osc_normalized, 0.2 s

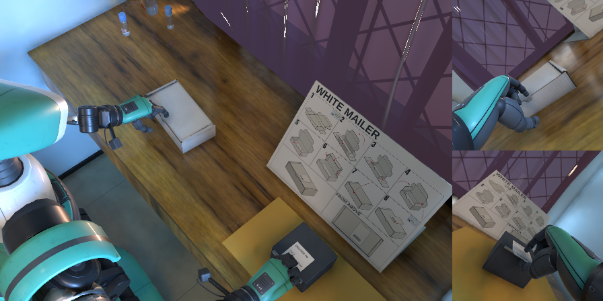R 468 -369 90, 68 2 -74, 74 2 68, 9, tips 15 30 124, 16 64 125, 6 43 74, -10 40 66, -21 39 59. L 463 205 50, 44 -3 -90, -89 7 -45, 31, tips 15 -15 125, 15 -80 126, 7 -43 74, -10 -40 66, -22 -39 60. Base. Camera 120 -595 1185, 33 44 -84, 80 -60 0

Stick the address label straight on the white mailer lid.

[-0.011, -0.002, 0.015, 0.000, 0.000, 0.000, 0.86, 0.000, 0.019, 0.005, 0.000, -0.021, 0.005, 0.000, 0.000, 0.000, 0.000, 0.000, -0.006, 0.000, 0.000, 0.000, 0.000, 0.000, 0.000, 0.000, 0.000, 0.000, 0.66, 0.000, 0.000, 0.000, 0.006, -0.007, -0.002, 0.000, 0.000, 0.000, 0.000, 0.000, 0.000, 0.000, 0.000, 0.000, 0.000, 0.000, 0.000]
